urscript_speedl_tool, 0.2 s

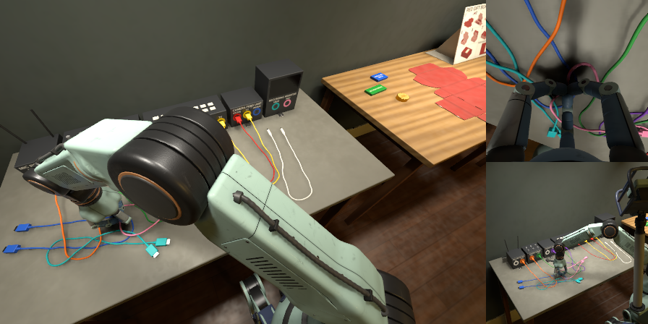R -373 576 226, 0 100 1, 78 0 62, 0, tips 0 -8 134, 7 4 134, -7 5 134. Base. Camera 589, 0 79 61, 100 0 0

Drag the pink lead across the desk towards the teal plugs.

speedl(in_tool([-0.001, -0.006, 0.007, 0.00, 0.00, 0.00]), a=5)
rq_move(255)
set_thumb([0.000, 0.000, 0.000])
set_index([0.000, 0.000, 0.000])
set_middle([0.000, 0.000, 0.000])
set_base([0.000, 0.000, 0.00])
